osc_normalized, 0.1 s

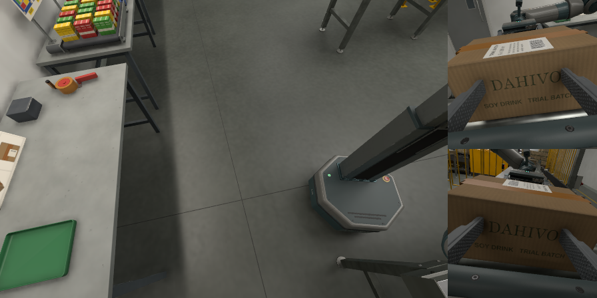R 668 74 189, -28 94 -18, 96 29 0, 128. L 609 280 188, 28 -94 -18, -96 -29 0, 128. Base. Camera 482 -881 840, -47 -9 -88, -9 99 -5

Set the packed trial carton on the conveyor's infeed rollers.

[0.002, 0.000, -0.020, 0.000, 0.000, 0.000, -1.00, 0.002, 0.001, -0.017, 0.000, 0.000, 0.000, -0.99, 0.000, 0.000, 0.000]
